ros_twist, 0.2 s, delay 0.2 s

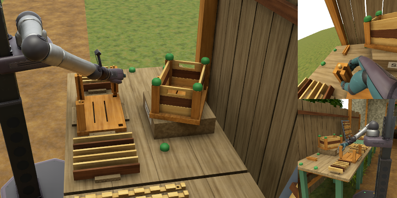R 435 -81 146, 18 77 -62, 97 -23 -1, 28, tips 15 23 124, 24 67 125, 6 67 125, -10 43 56, -22 42 51. Base. Camera -93 -1647 977, 36 78 -51, 91 -42 1

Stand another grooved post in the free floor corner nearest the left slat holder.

twist: {linear: {x: -0.005, y: 0.000, z: -0.013}, angular: {x: 0.00, y: 0.00, z: 0.00}}
gripper: {position: 0.014}
thumb: {thumb_x: 0.000, thumb_y: 0.000, thumb_z: 0.000}
index: {index_x: 0.000, index_y: 0.000, index_z: 0.000}
middle: {middle_x: 0.000, middle_y: 0.000, middle_z: 0.000}
ring: {ring_x: 0.000, ring_y: 0.000, ring_z: 0.000}
little: {little_x: 0.000, little_y: 0.000, little_z: 0.000}
cmd_vel: {linear: {x: 0.000, y: 0.000}, angular: {z: 0.00}}
